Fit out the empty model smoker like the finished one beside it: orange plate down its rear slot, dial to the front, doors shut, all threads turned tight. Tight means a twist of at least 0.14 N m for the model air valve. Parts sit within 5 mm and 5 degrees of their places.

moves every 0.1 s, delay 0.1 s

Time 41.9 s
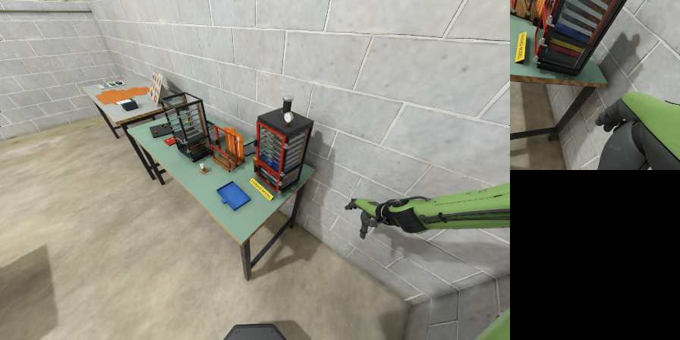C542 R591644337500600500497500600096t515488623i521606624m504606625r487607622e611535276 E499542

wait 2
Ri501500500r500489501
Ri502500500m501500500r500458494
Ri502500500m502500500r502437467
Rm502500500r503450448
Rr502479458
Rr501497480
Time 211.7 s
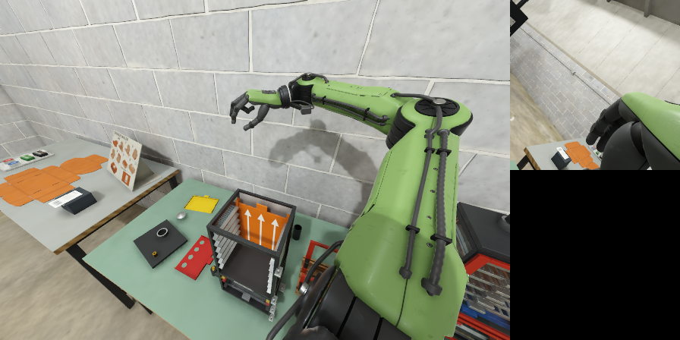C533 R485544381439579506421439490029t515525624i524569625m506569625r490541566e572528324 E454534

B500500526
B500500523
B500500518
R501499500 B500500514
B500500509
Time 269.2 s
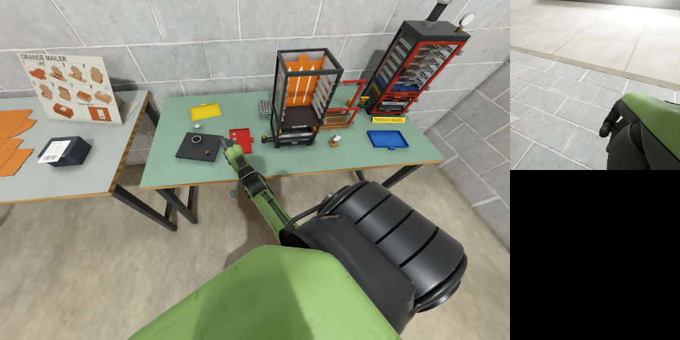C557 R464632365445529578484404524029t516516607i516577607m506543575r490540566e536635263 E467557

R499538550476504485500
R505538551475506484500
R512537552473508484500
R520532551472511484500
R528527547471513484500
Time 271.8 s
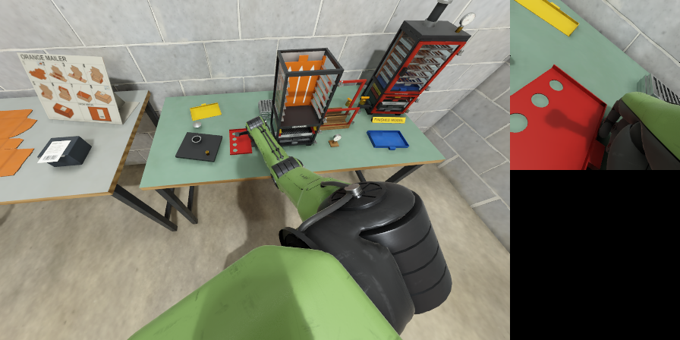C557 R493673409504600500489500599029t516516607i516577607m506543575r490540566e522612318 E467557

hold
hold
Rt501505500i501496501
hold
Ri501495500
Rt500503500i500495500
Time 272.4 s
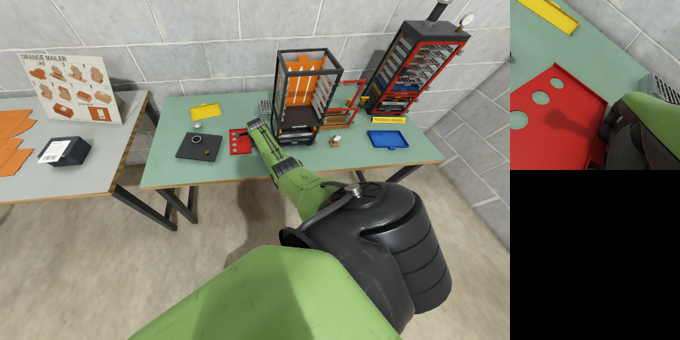C557 R493674409503600500489500599024t516520607i517574608m506543575r490540566e522612317 E467557

Ri500495500
Ri500495500
Rt501501500i501495500
Rt501503500i500501500
Rt501504500i500502500
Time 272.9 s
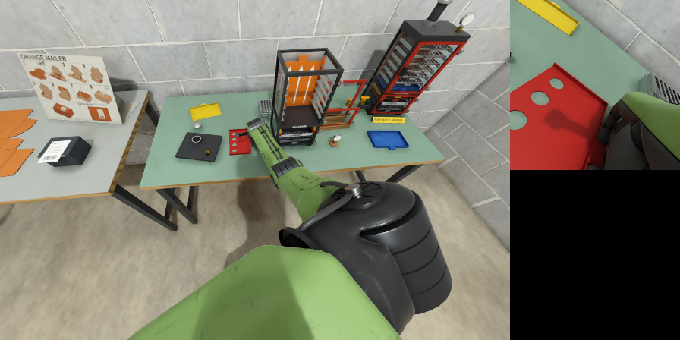C557 R493674409503600500489500599017t517523607i517567608m506543575r490540566e522612317 E467557

Rt500502499i500497499m500500499
Rt501507497i502489496m500500497r500500498
Rt501513494i503484493r500500497
Rt501516493i503484492m500500497r500500497
Rt501518493i503483492m500500497r500500497
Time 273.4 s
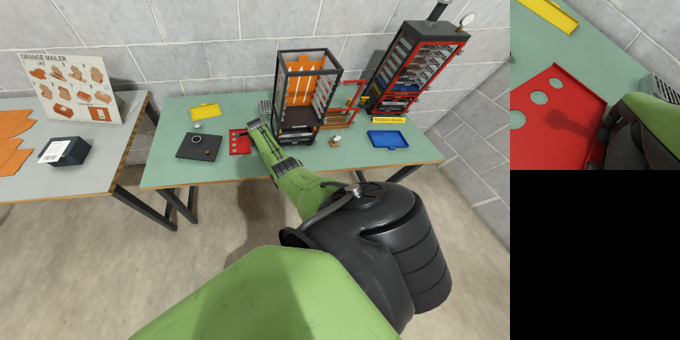C557 R493674409504600500489500599015t517525606i518566607m506543572r490540564e522612317 E467557

Rm500500497r500500497
Rm500500497
R500500500m500500497r500501497
hold
Rm500500497r500501497
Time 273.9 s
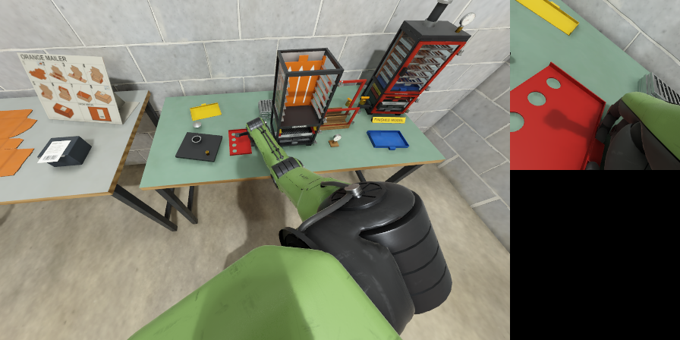C557 R493673409504600501489500599014t517526607i519566608m506544567r490541559e522612317 E467557

hold
hold
Rm500501498r500501499
hold
R499501500
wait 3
R500501499
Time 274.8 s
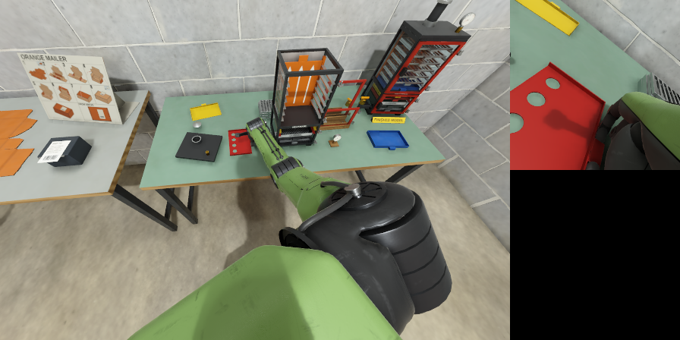C557 R493673409503600501489500599015t517526607i519566608m506545563r490543556e522612318 E467557

hold
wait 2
Rt503517492r500497501
hold
Rt502517492r500497501
Rr500498501
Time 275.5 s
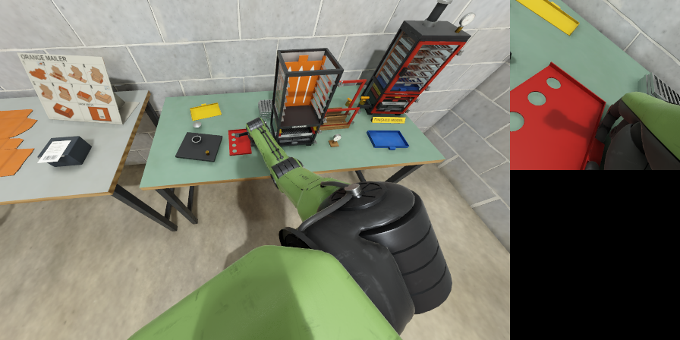C557 R493673409503600501489500599015t518526607i519566608m506545563r490540557e522612317 E467557

Rr500498501
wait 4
R498493501
R496484501
R495477501
R495476500
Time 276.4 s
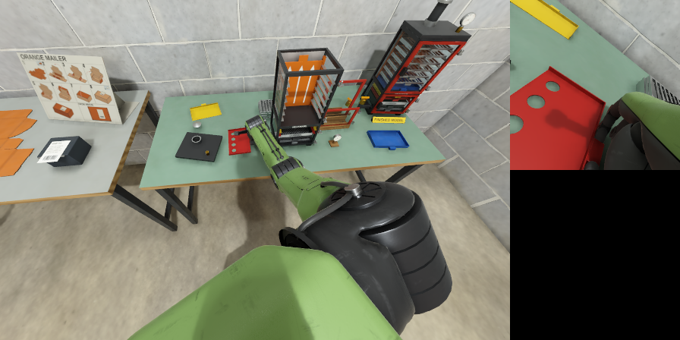C557 R492670409504600501489500599015t518526607i519566608m506545563r490538558e522612317 E467557

R494476499
R492476499
R488474499
R485472499499500502500
R484471498
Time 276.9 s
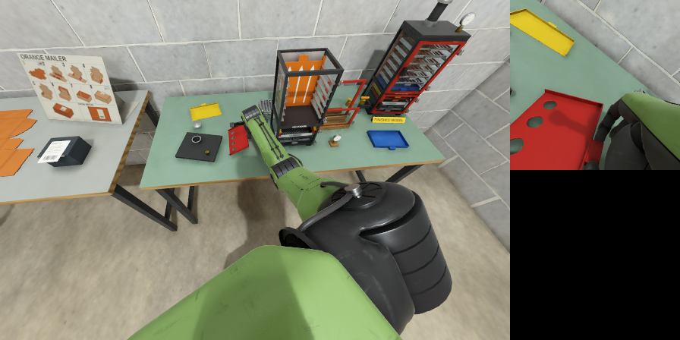C557 R488657409503600500489500599014t518526607i519566608m506545563r490538558e522612317 E467557

R485472498500500502500
R487469498500500502500
R490466499
R492469499
R495477499
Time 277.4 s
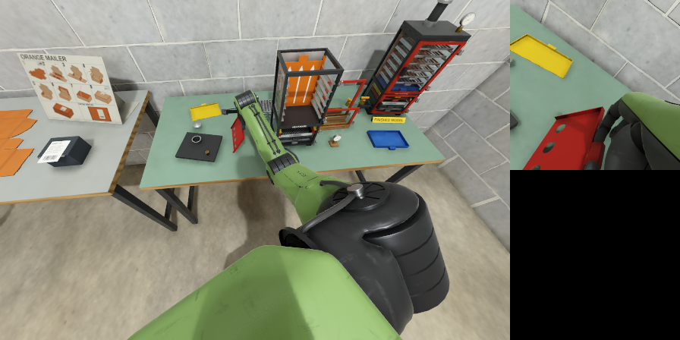C557 R482642408501600500489500599014t518526607i519566608m506545563r490538558e519609319 E467557

R497488499
hold
hold
hold
E491495
E467484
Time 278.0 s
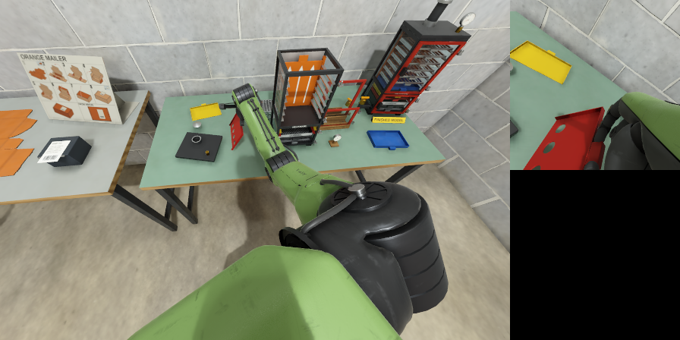C557 R481637408500600500489500599014t518526607i519566608m506545563r490538558e518608321 E467557

E436468
E409455
E400450
E413457
E443472
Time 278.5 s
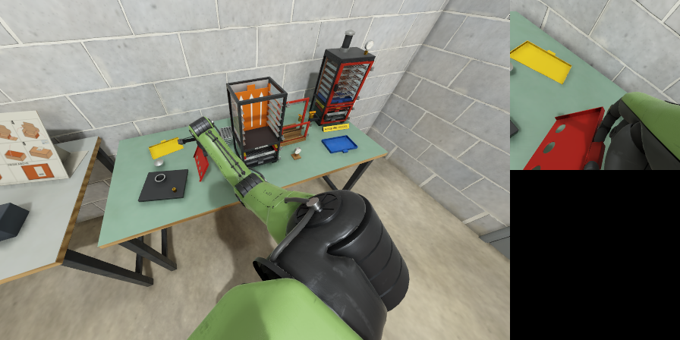C548 R428640392500600500459500591014t518526607i519566608m506545563r490538558e490611321 E449548

hold
hold
hold
hold
hold
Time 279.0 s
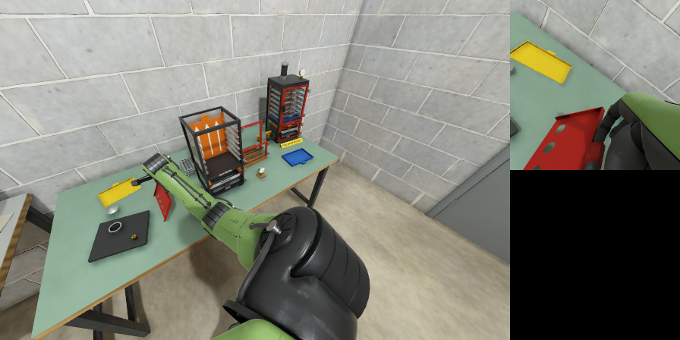C542 R398642374500600500442500581014t518526607i519566608m506545563r490538558e472613316 E438543

hold
R502498501499504502500
R504497502498508505500
R507496504498512507500
R509496505497515509500
R510495506497516510500
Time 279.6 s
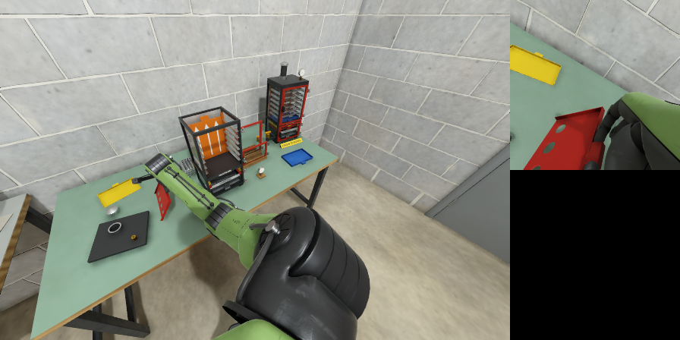C542 R399641376493600498452499588014t518526607i519566608m506545563r490538558e474614317 E438543

R511494506496517510500
R511494505496517510500
R510493505497516511500
R510494505497516511500
R510493505497515511500
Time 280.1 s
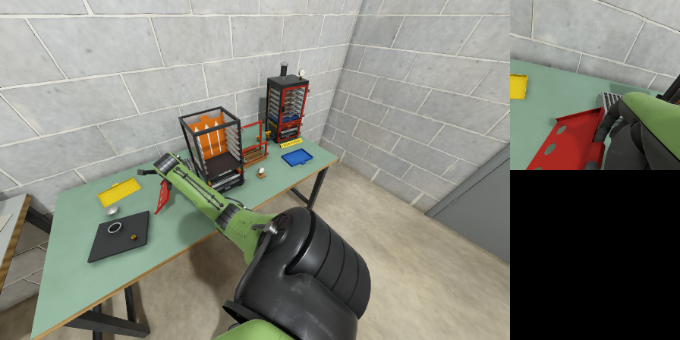C542 R404638378474596497480498598014t518526607i519566608m506545563r490538558e481617318 E438543

R508495504497512508500
R506495503498508506500
R503497501499504503500
R501499500500502502500
hold
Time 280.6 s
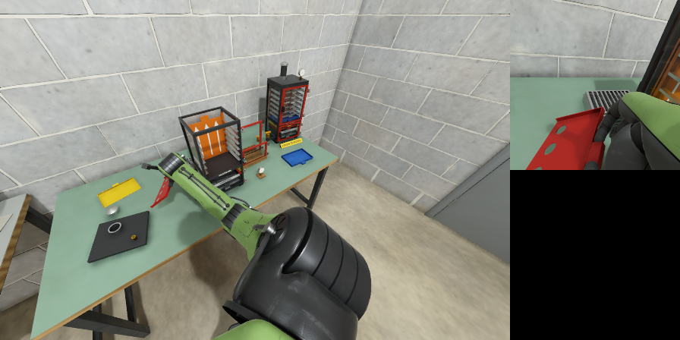C542 R407636380463593499496500600014t518526607i519566609m506545563r490538558e485618319 E438543

hold
B499500501
B492500511
B480500527
R500498497 B470499539
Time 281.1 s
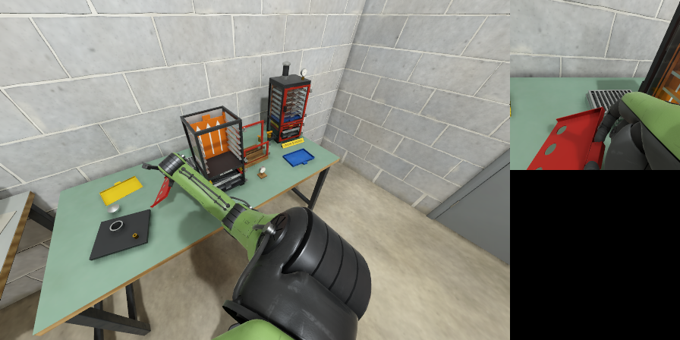C542 R407637380463593499497500600014t518526607i519566608m506545563r490538558e486618319 E438543

R501496496 B469499536
B479500522
B488500510
R498503504 B485500517
R497502501 B472499534
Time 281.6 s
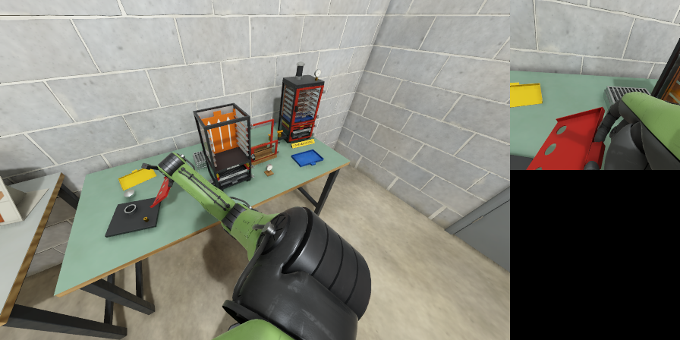C542 R406636380462593499497500600014t518526607i519566609m506545563r490538558e485618319 E438543

B465499542
B469499533
B484500516
R499504504
hold
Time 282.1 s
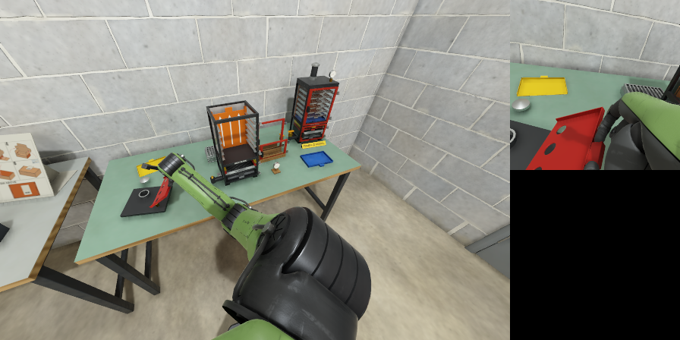C542 R406636380462593499497500600014t518526607i519566609m506545563r490538558e484618320 E438543

hold
R500497497
hold
hold
hold
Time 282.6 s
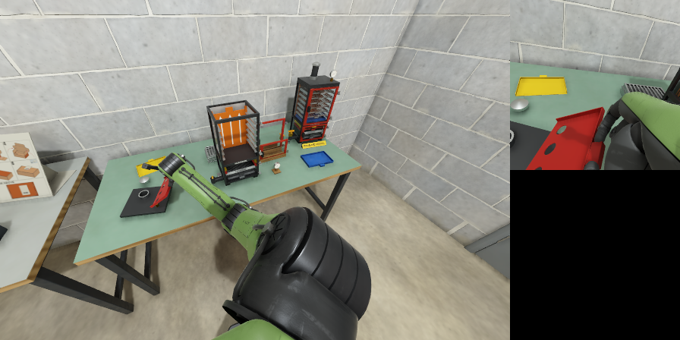C542 R407636380462593499497500600014t518526607i519566609m506545563r490538558e485618319 E438543

hold
hold
hold
R507499499499504502500
R516499497498508503500
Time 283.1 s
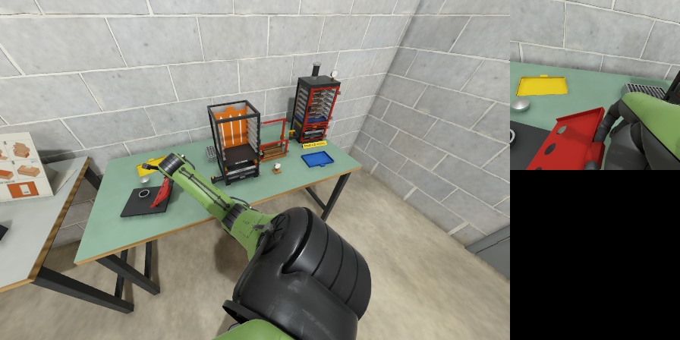C542 R407636380462593499497500600014t518526607i519566609m506545563r490538558e485618319 E438543

R526498494498512505500
R531496491497515506500
R534496488497516507500
R535495486497517508500
R536494484498517508500
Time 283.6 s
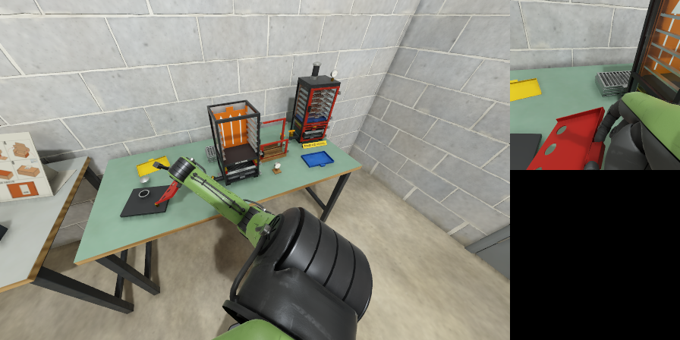C542 R421635376454588505521505598014t518526607i519566609m506545563r490538558e497622319 E438543

R536492482498517509500
R536492479498517509500
R537491477498517509500
R538490474499516509500
R538489472499516509500
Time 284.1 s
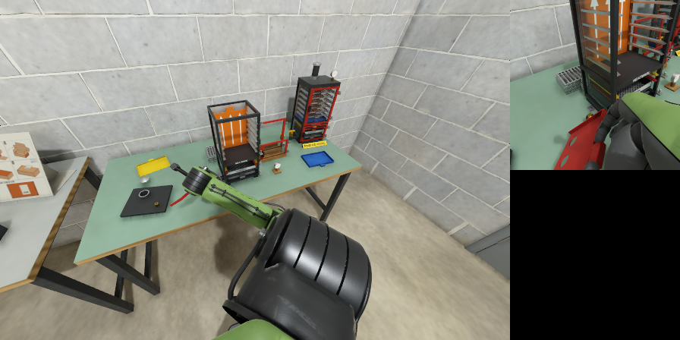C542 R439630367444580519548513587014t518526607i519566609m506545563r490538558e516624319 E438543

R539488469499516510500
R539488470499516510500
R539494478500516508500
R537501491500515505500
R532513511502514500500
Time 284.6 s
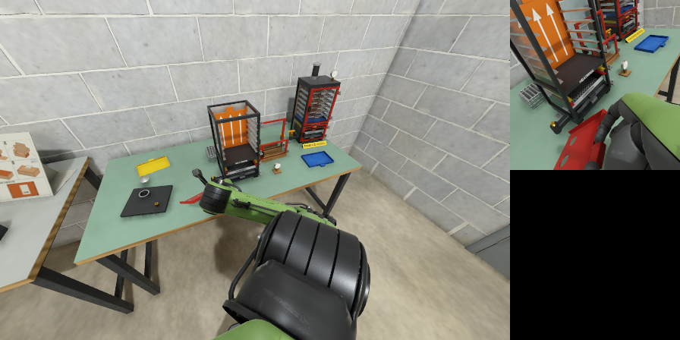C542 R459625355439571535567523571014t518526607i519566609m506545563r490538558e534620319 E438543

R527521529502513496500
R526524538503513494500
R528522539504512494500
R531519539505511495500
R533517538506511495500
